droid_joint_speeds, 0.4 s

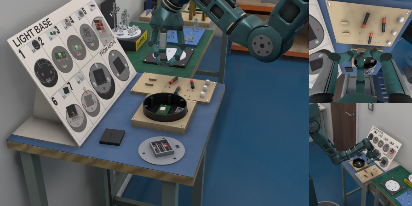R joints 39 20 102 6 -88 -170, 444 -246 930, 5 20 -98, -73 67 11, 8, tips 0 -17 152, 16 9 152, -2 1 145. Torso joints 727. Base. Camera 485 824 1424, -1 -86 -51, -100 1 0

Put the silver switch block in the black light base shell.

[0.00, 0.00, 0.00, 0.00, 0.00, 0.00, 1.00, 0.000, 0.000, 0.000, 0.000, 0.000, 0.000, 0.000, 0.000, 0.000, 0.089, 0.000, 0.000, 0.000]
